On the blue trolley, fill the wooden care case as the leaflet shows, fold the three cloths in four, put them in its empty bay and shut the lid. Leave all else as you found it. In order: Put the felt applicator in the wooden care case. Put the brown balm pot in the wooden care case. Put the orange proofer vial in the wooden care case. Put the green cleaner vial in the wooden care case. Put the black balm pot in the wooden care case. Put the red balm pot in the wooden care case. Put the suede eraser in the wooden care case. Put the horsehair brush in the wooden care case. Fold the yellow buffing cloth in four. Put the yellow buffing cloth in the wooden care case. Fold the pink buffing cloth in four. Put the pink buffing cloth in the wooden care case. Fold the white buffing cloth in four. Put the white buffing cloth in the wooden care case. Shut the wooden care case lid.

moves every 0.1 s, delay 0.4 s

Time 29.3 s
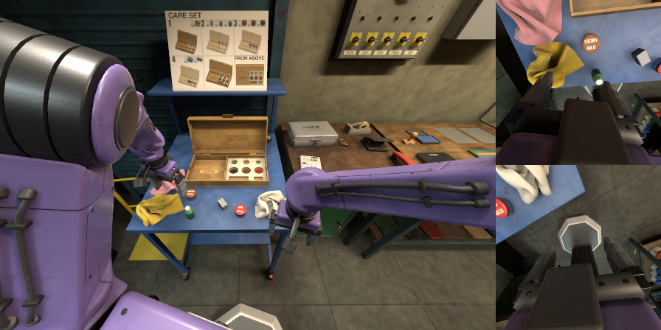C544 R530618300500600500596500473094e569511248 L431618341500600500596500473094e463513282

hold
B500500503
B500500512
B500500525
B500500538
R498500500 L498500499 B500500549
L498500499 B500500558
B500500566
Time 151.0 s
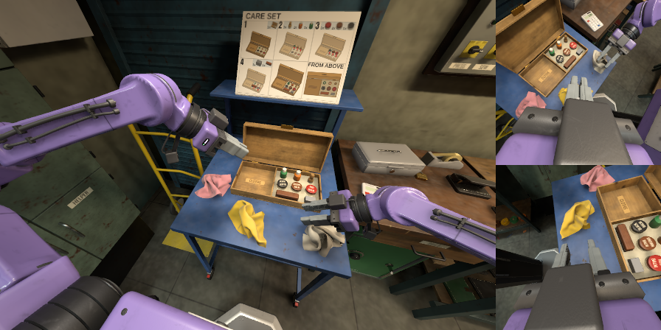C544 R540612313428566523529498596039e629563235 L496568331571568518525499403010e383550286

R483511496497493481500 L480525502501507493500
R483511495497493481503 L480526502500507493504
R483510496498493480500e466473532 L481526502500507493500
R483510496498493480500 L481526502501507492504
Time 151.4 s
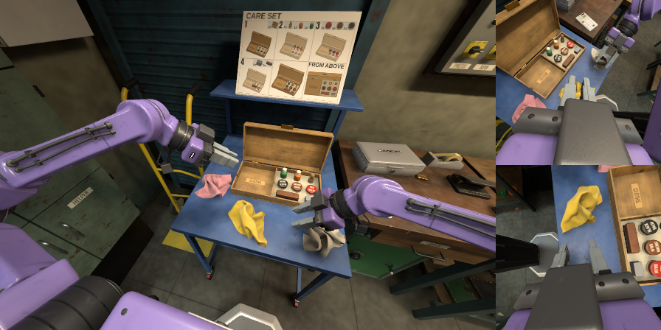C544 R534616312444581515520496598039e623553246 L489576332579561512516498401018e377564282

R484509496498493480500 L480525502501507492500
R484509496497493481503 L480525502501507492504
R484509496497492481500 L480525502501507493500
R483509496497492481500 L480526502501507493504
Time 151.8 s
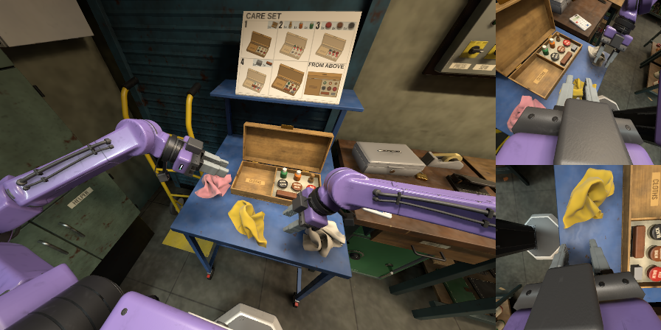C544 R528620310463592509511495599042e612544257 L483585333584553506508498400026e374574277

R483511496498493482500 L480526502501507493500
R481513496498495485500 L481525502501507493500
R480519496498496489500e461500520 L483521502500506494500
R479522497499497493500e467506519 L487516502500504495500
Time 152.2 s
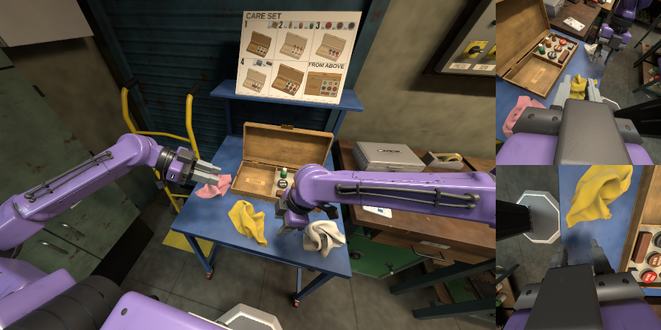C544 R523623309484599503501497600045e597536266 L476594333589545499500499400034e372582272

R482523497e475509516 L493509501500503497500
R485519498e482508512 L497504500500501499503
R491512498
hold
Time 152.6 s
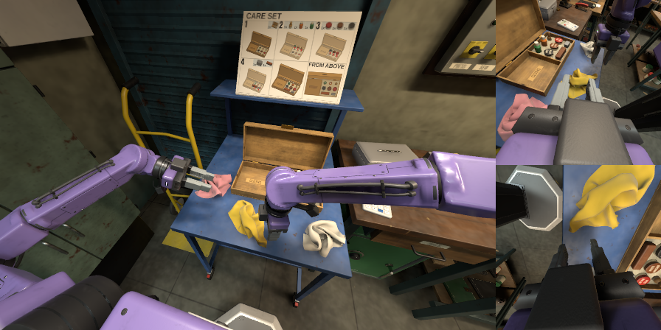C544 R516629308499600500495500600045e583535273 L470601334592538493492500400034e372585269

hold
R500500500 L501500500
hold
hold
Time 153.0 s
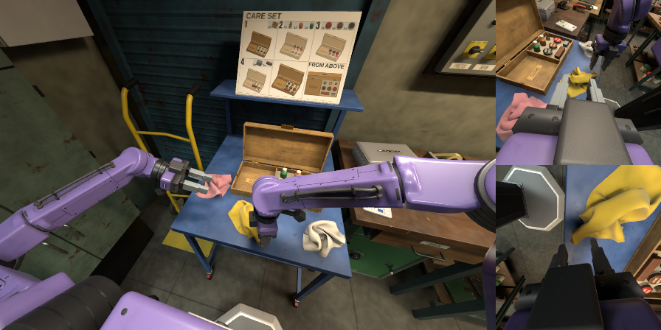C544 R512634307500600500495500600045e578537276 L469602334592537492491500400037e372586269

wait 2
R500503500500502500503
R500508500500505500505
R499515500500508500500
R499520500500509500500
R499522500500508500500
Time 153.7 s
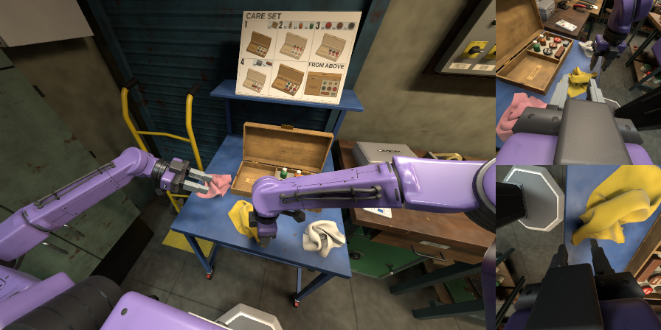C544 R512634307500600500495500600048e578537276 L469602334592538492492500400037e372586269

R500521500500506500500
R500519500
R500517500
R500515500
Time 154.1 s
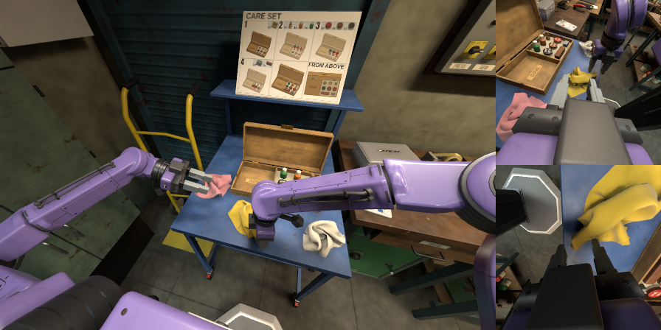C544 R512640307500600500504500600050e575538278 L469602334592538492492500400037e372586269

R500511500
R500506500e501506503
hold
hold
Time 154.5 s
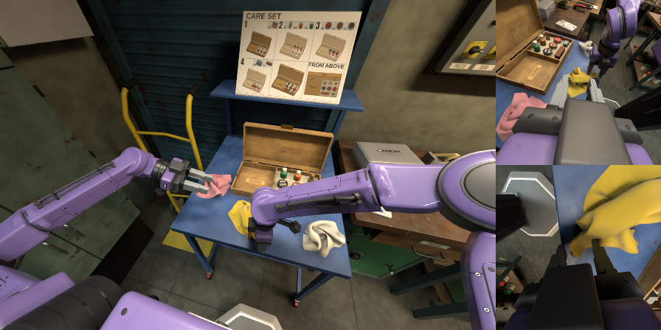C544 R512646308500600500507500600050e573541280 L469602334592538492492500400037e372586269

hold
hold
R501502499499500500494
hold
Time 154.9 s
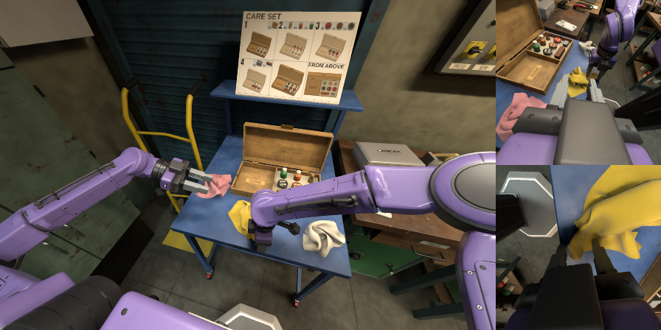C544 R511647308500600501507499600050e573542280 L469602334592538492492500400037e372586269

hold
hold
hold
hold
hold
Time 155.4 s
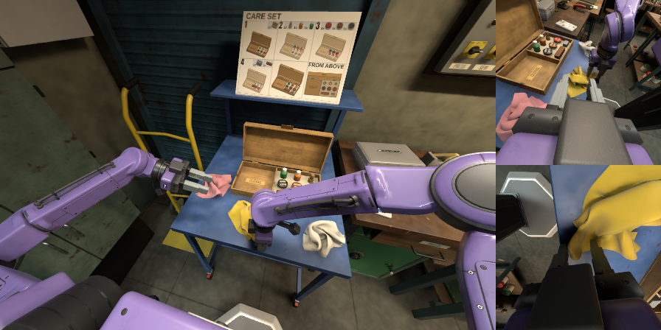C544 R512647308500600501507499600044e573542280 L469602334592538492492500400037e372586269

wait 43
R500502499499500500492
hold
hold
hold
R501502499499500499494
hold
hold
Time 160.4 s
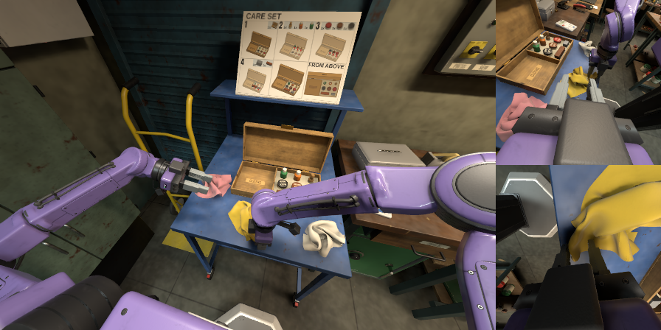C544 R511647308500600500508500600036e573542280 L469602334592538492492500400037e372586269

R500503499500499500500
R500503499500499500494
hold
R501502499499500500493
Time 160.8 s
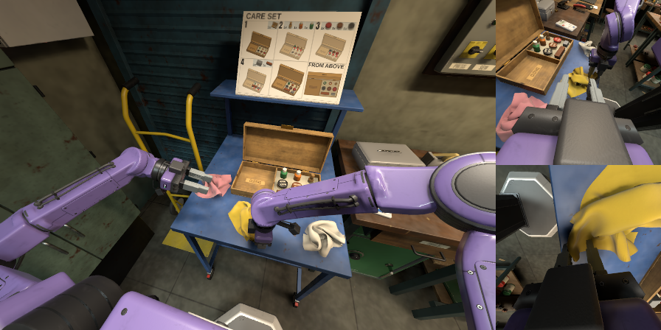C544 R512647308500600500508500600031e573542280 L469602334592537492492500400037e372586269

hold
R501502499499500500494
hold
R500502499499500500494
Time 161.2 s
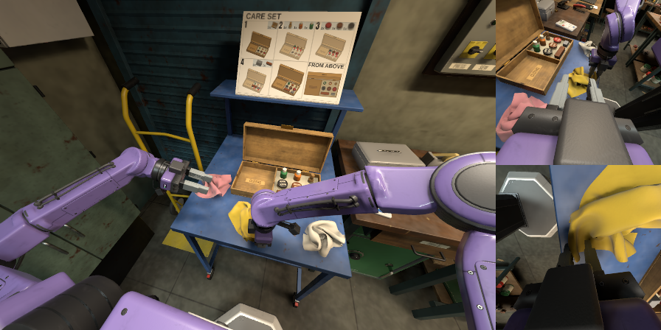C544 R511647308500600501507499600018e573542280 L469602334592538492492500400037e372586269

R500502499499500499494
hold
hold
hold
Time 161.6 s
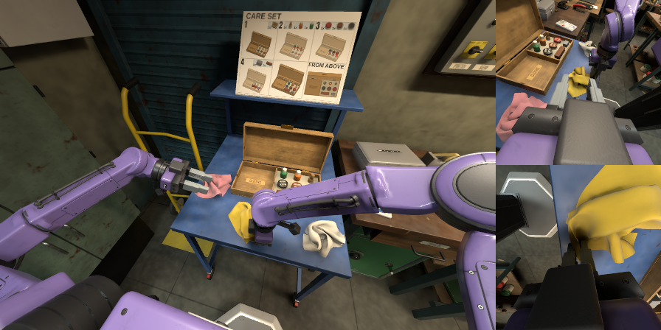C544 R512647308500600501507499600004e573542280 L469602334592538492492500400037e372586269

hold
hold
hold
hold
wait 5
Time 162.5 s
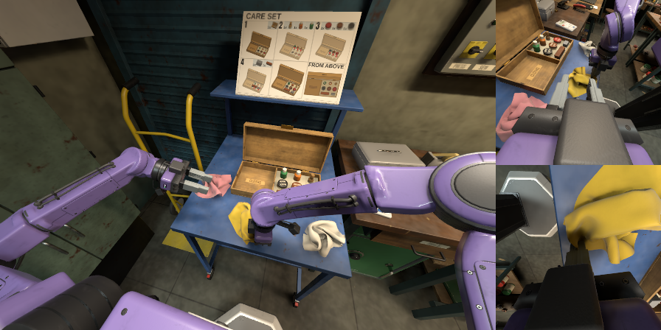C544 R511647308500600500507500600003e573542280 L469602334592538492492500400037e372586269

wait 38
R500498500
R500493501
R500485502500500500495
R499478503
R499473504
R499472505500500501500
R499470506500500502500
R499469507500501503500e512492492
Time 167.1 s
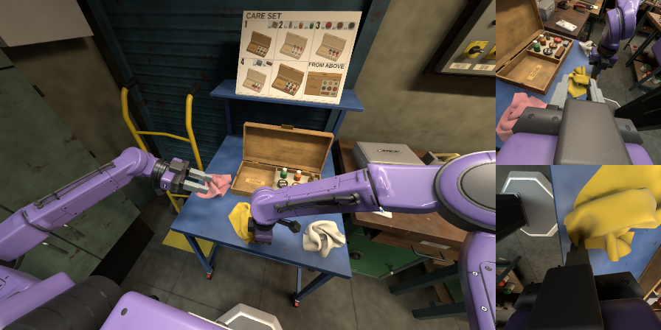C544 R511643308500600500507500600002e574540279 L469602334592537492492500400037e372586269

R499466509500502504500e513493492
R499464511500502505500e514494491
R499463513501502506500e514494491
R499462514501503506500e514494490
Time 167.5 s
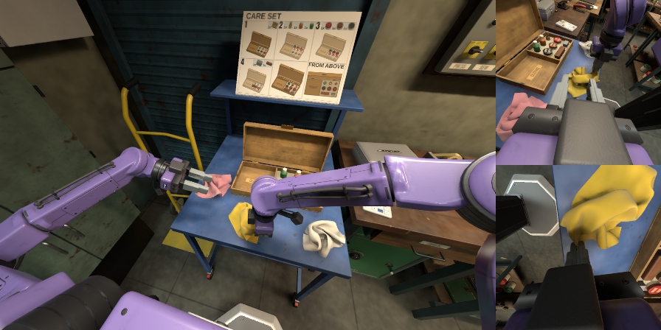C544 R511633310498600500508500600002e576536276 L469602334592537492492500400037e372586269

R499461514501503507500
R499461514501503507500
R499461515501503508500
R499461515501503508500
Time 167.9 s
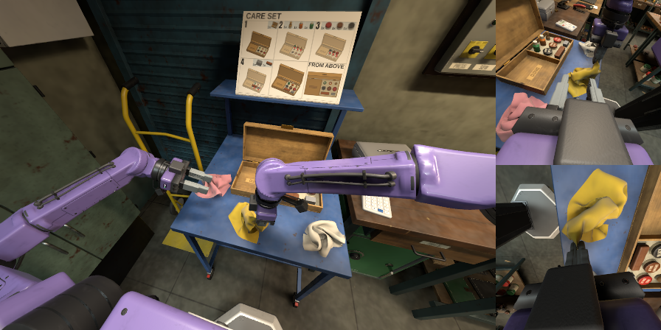C544 R511621314492600501510499599002e581534273 L469602334592537492492500400037e372586269

R499461514501503507500
R499462513500503507500
R500463511500502506500e506497495
R501464509500502505500e505497495
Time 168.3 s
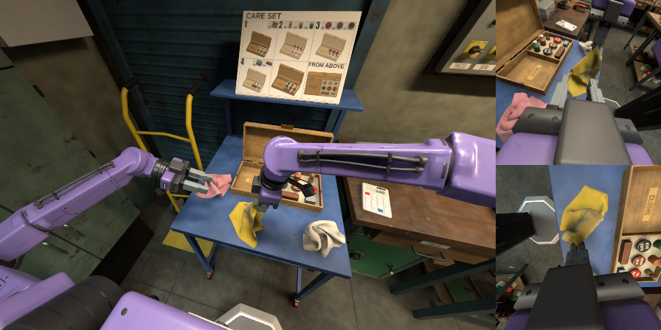C544 R510607319484599503514499599002e585532270 L469602334592537492492500400037e372586269

R502467506501501503500e504496495
R502468504501501502500
R502470502
R503471500
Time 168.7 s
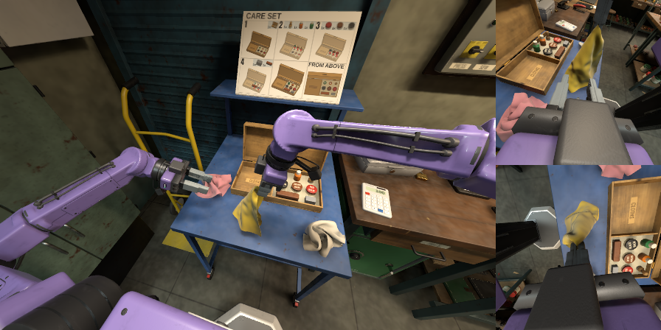C544 R510595323477597504517500599002e587531268 L469602334592537492492500400037e372586269

R503472499
R504473499
R504473499
R504473499
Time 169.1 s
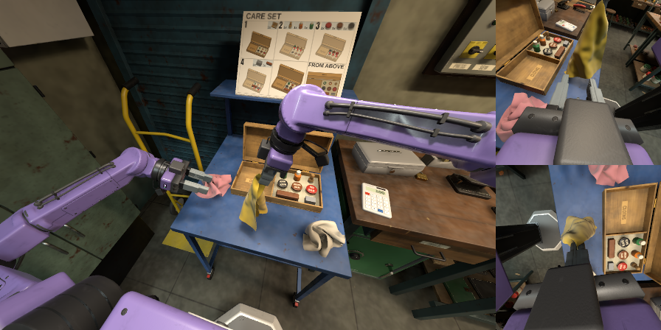C544 R511584324475597505517500598002e587528266 L469603334592538492492500400037e372586269

R504472499
R503473499
R503477499
R502483499
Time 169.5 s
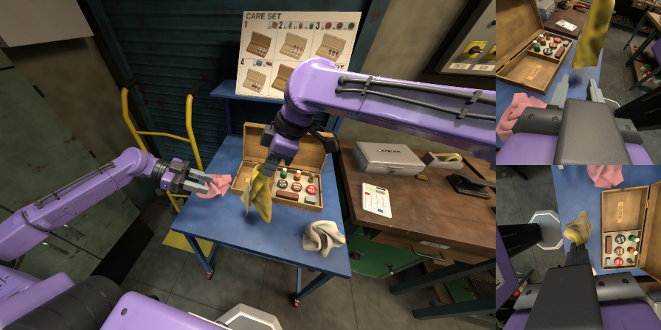C544 R512575324475597505517500598002e586526263 L469603334592538492492500400037e372586269

R502490499
R501495499
hold
hold
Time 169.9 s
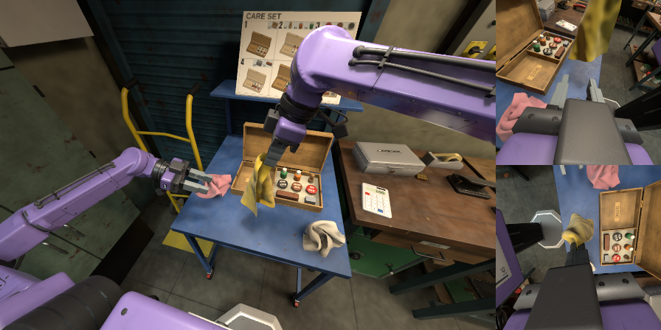C544 R513567324475597505517500598002e585523261 L469603334592538492492500400037e372586269

hold
hold
hold
hold
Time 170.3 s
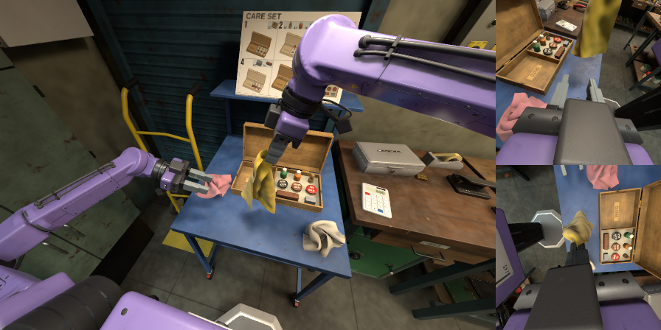C544 R513566323475597505517500598002e585523261 L469603334592538492492500400037e372586269

R500500500
hold
hold
hold
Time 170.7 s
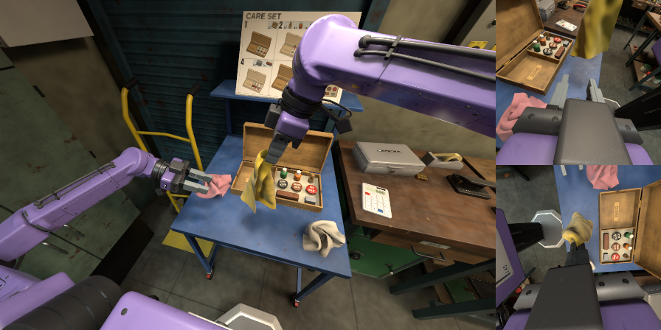C544 R513566323475597505517500598002e585523261 L469603334592538492492500400037e372586269

hold
hold
hold
hold
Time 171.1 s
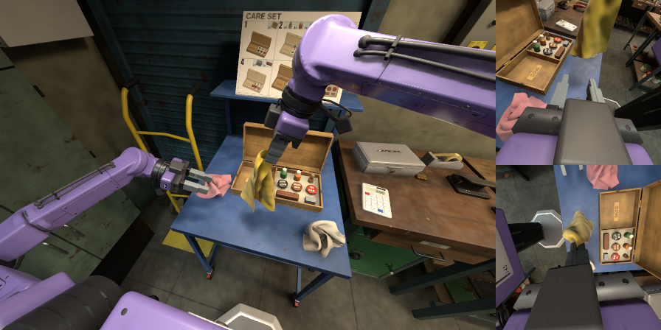C544 R513566324475597505517500598002e585523261 L469603334592538492492500400037e372586269

hold
hold
hold
hold
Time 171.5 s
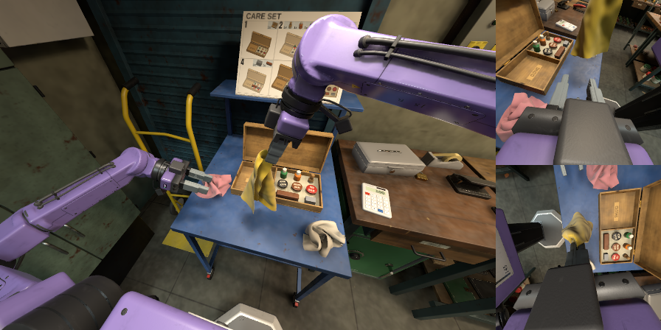C544 R513566324475597505517500598002e585523261 L469603334592538492492500400037e372586269

hold
hold
hold
hold
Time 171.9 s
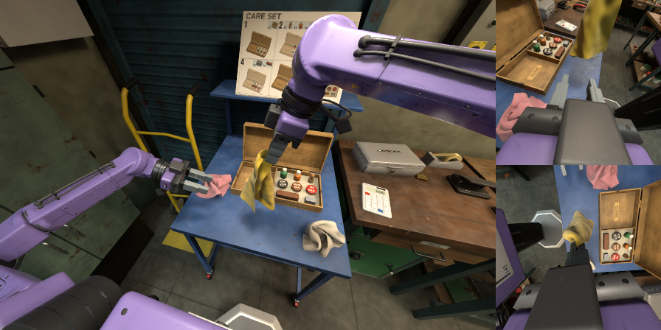C544 R513566324475597505517500598002e585523261 L469603334592538492492500400037e372586269

hold
hold
hold
hold
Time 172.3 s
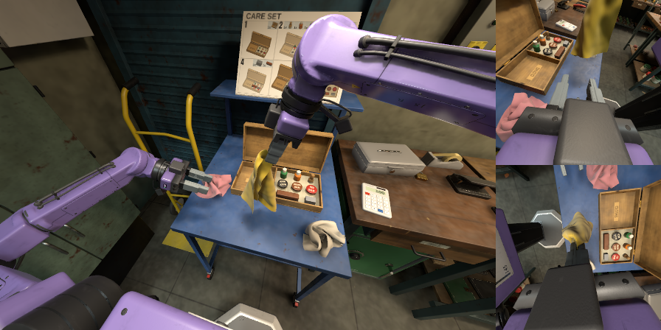C544 R513566324475597505517500598002e585523261 L469603334592538492492500400037e372586269

hold
hold
hold
hold
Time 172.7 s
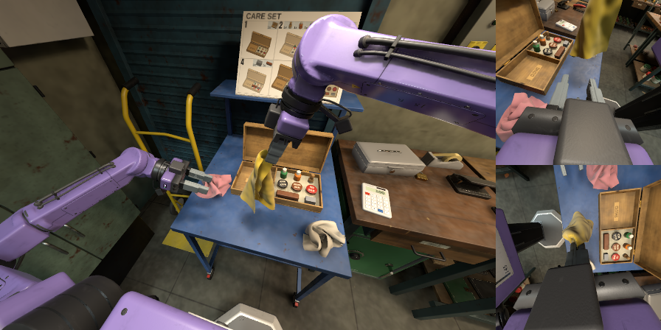C544 R513566324475597505517500598002e585523261 L469603334592538492492500400037e372586269

hold
hold
hold
R500500501500503501500e502502501 L502499500
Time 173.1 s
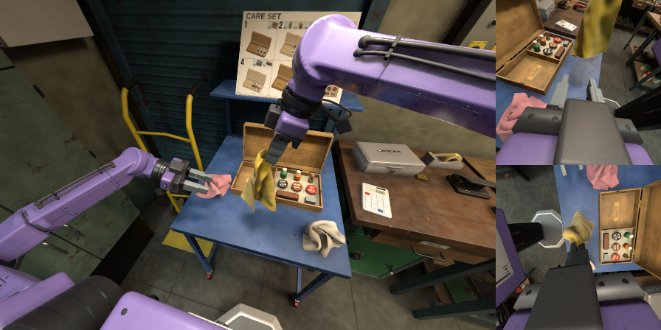C544 R513566324475597505517500598002e585523261 L469603334592538492492500400037e372586269

R500500501500506501500e501501500 L504499501
R500500502500511500500 L507499502500499499500
R501500502500515500500 L509499502500498498500
R500500502500517500500 L511498502
R500499502500518500500 L511498502500498498500
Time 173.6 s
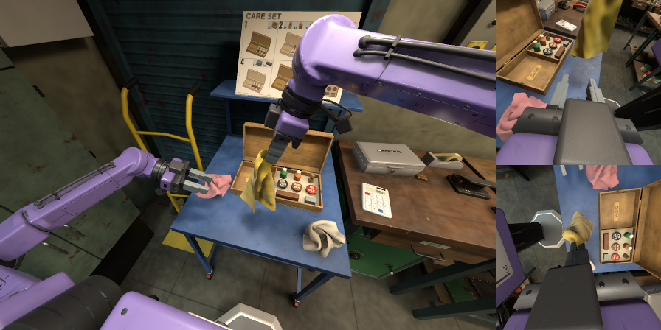C544 R513566324475597505519500598002e585523261 L470602334592538492492500400037e372585269

R500499502500517500500 L512498502500498499500
R501500503500517500500 L511499503500498499500
R501500503500518500500 L511498503500498499500
R500500502500518500500 L511498503500498498500
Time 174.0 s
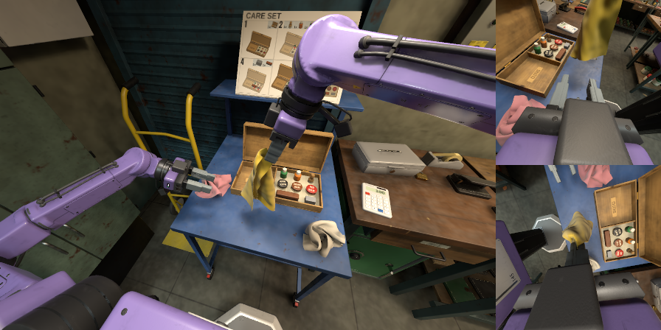C544 R513566324476597509535500594002e584521259 L473602335593536493493500400037e372584271

R500500502500518500500 L511498502500498498500
R500500502500517500500e494494494 L512498502501498498500
R501500502500518500500 L512498502500498499500
R501499502500518500500 L512499503500497499500
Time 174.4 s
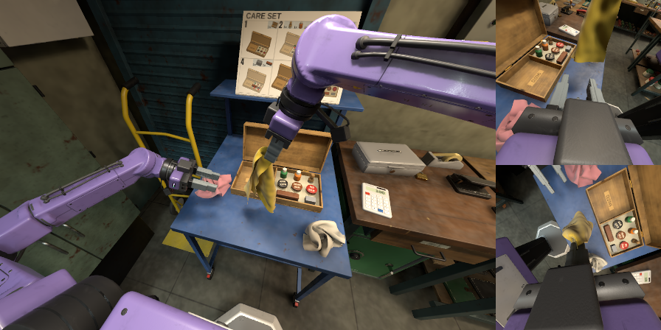C544 R514566325478597514553500585002e582518256 L476601336594535495495500400037e373581273

R501500502500518500500 L511499503
R501500502500517500500 L511498502500498498500
R501500502501517500500 L511498502500498498500
R501500502500518500500 L512498502500498498500
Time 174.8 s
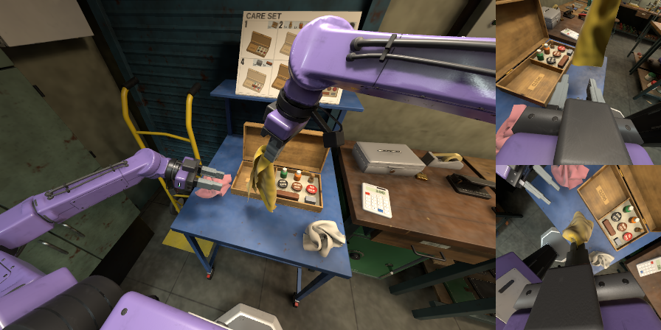C544 R514566326481597518570500572002e580516254 L480601337594533498497500400037e373579275

R501500502500518500500 L511498503500498498500
R501500502500518500500 L511498503500498498500
R501500502500517500500 L511499503500498499500
R501499502500517500500e489495495 L511499502500498499500
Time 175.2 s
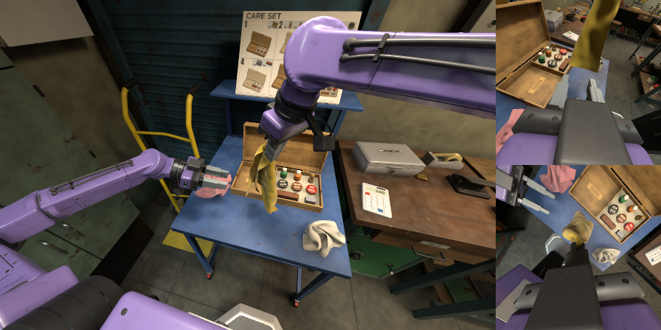C544 R514566327486597522583500556002e576513251 L484600338595531500500500400037e374576277

R501499502500518500500 L512498502500498499500
R501500502500518500500 L511498503500498498500
R501500502501518500500 L510498502500498498500
R501500502501517500500 L507499502
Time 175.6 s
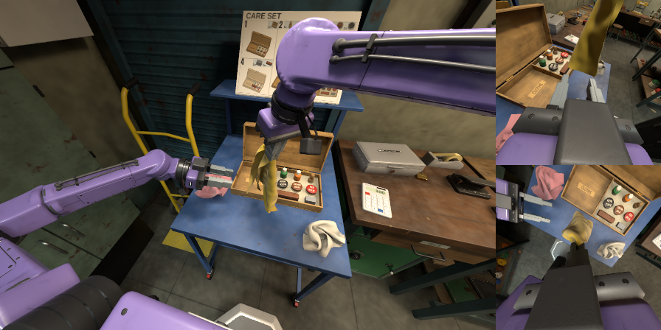C544 R514566328490597524593500538002e572511249 L488600339596530502502500400037e375573280

R501499502500518500500e491499499
R501500501500518500500e494501503
R502500501500518500500
R502500501500517500500
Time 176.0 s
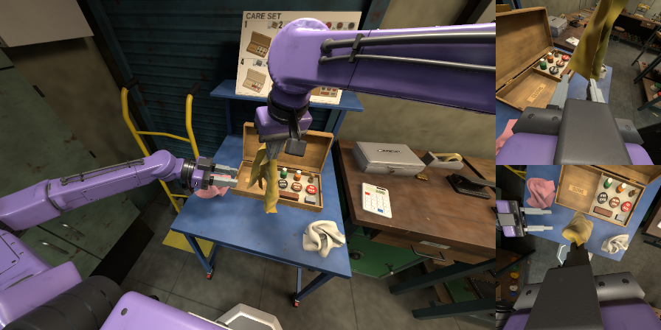C544 R514566328495597526598500518002e567509247 L492599339596528504504500400037e376571283

R501500501500517500500e491500502
R500500501500517500500e494502505
R501500501500515500500
R501500502500512500500
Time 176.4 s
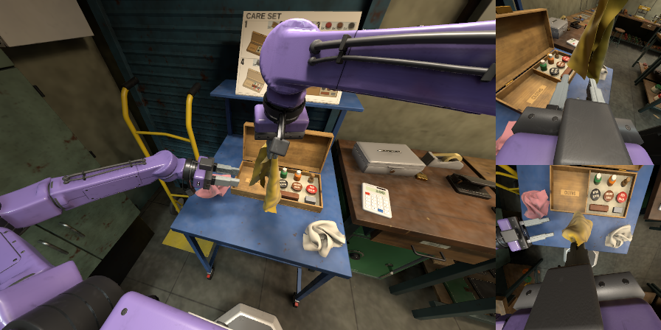C544 R515566329501597526600500497002e564509247 L492599340596527505505500400037e377570283

hold
hold
hold
hold
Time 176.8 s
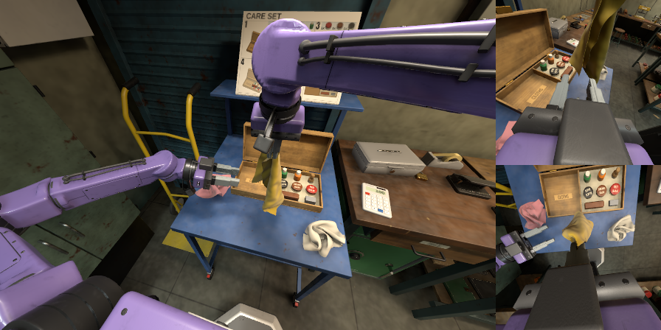C544 R515566329505597525598500478002e562510248 L492599340596527505505500400037e377570283

hold
hold
hold
hold
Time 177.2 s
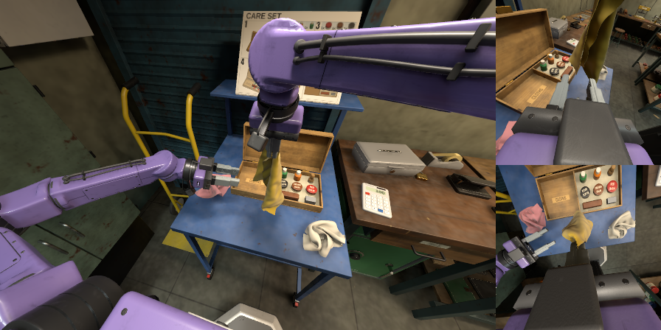C544 R515566330507597525597500474002e561510248 L492599340596527505505500400037e377570283

hold
hold
hold
hold
L504501500500499500500
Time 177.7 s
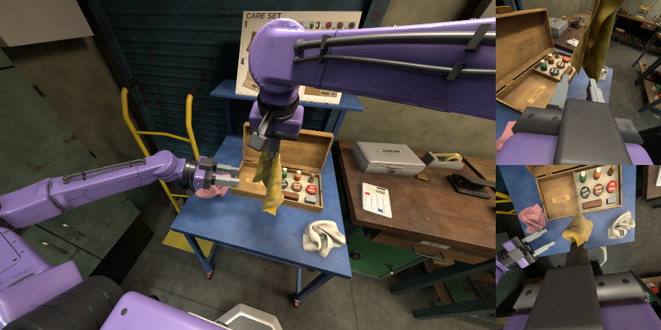C544 R515566330507597525597500474002e561510248 L492599340596527505505500400037e377570283

L509502501500497499500
L515504502500496499500
L520506502501495498497
L523507503501494498500
L524507503500495498500
L522506503500496499500
L521506503500498499497
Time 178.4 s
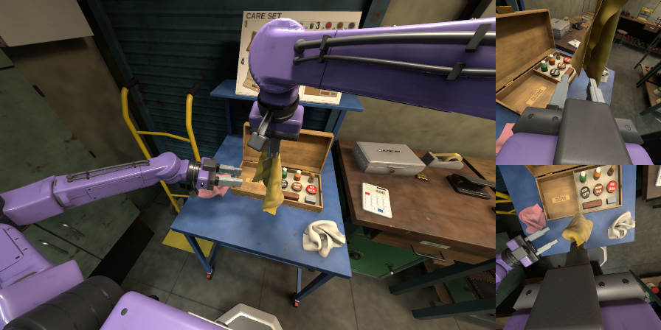C544 R515566330507597525597500474002e561510248 L496600340596526508508500400037e378568286

L520505503
L519505502
L515504502
L511503501
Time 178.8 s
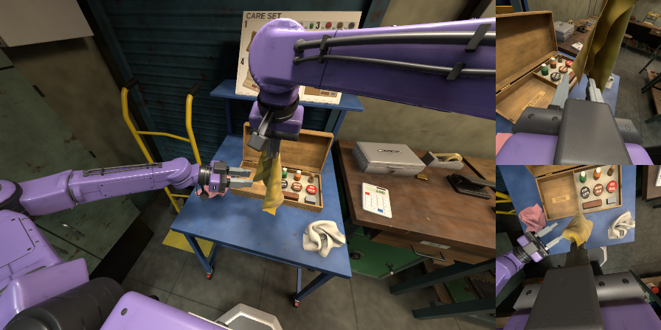C544 R515566330507597525597500474002e561510248 L504602341596525513513500401031e382567292

L506501501
hold
hold
L500500500500499500469
